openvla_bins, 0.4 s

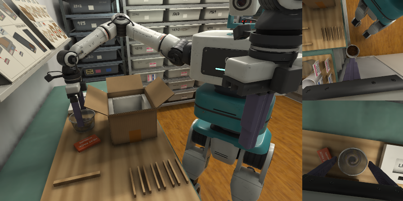R -313 68 794, 4 89 45, -25 -43 87, 128. L 191 79 347, 3 89 45, 96 -16 25, 0. Base. Camera 488, -3 -89 -45

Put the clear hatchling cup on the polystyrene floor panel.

128 131 130 128 128 128 211 128 128 128 128 128 128 0 128 128 128
